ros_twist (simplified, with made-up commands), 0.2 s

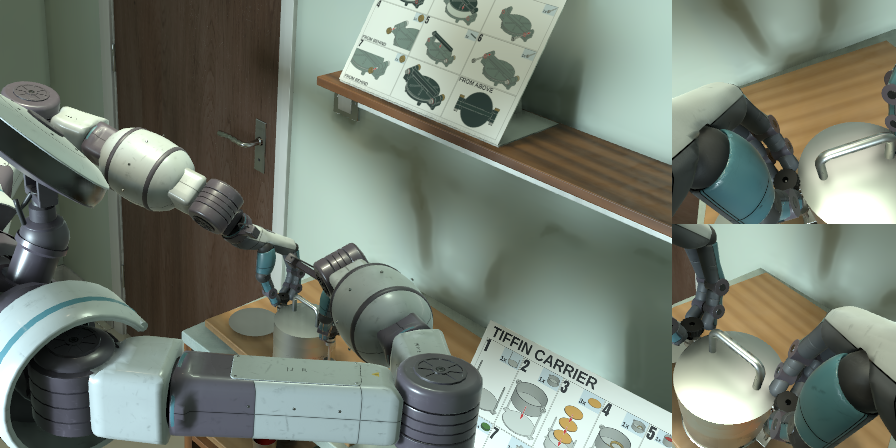R 685 -10 994, -10 23 -97, 93 37 -1, 16, tips 22 43 152, 34 77 155, 9 83 154. L 682 145 994, 2 -25 -97, -99 -13 1, 16, tips 23 -39 153, 34 -77 154, 9 -74 153. Base. Camera -379 -1217 2075, 58 66 -47, 77 -63 7

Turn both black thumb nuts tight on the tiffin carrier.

right_twist: {linear: {x: -0.004, y: 0.004, z: 0.006}, angular: {x: 0.02, y: -0.02, z: -1.22}}
right_gripper: {position: 0.001}
right_thumb: {thumb_x: 0.000, thumb_y: 0.000, thumb_z: 0.000}
right_index: {index_x: 0.000, index_y: -0.005, index_z: -0.005}
right_middle: {middle_x: 0.002, middle_y: -0.011, middle_z: -0.002}
left_twist: {linear: {x: 0.003, y: 0.005, z: -0.002}, angular: {x: -0.03, y: 0.01, z: -1.36}}
left_gripper: {position: 0.002}
left_thumb: {thumb_x: -0.004, thumb_y: 0.014, thumb_z: 0.008}
left_index: {index_x: 0.000, index_y: 0.000, index_z: 0.000}
left_middle: {middle_x: 0.000, middle_y: -0.004, middle_z: 0.006}
cmd_vel: {linear: {x: 0.000, y: 0.000}, angular: {z: 0.00}}
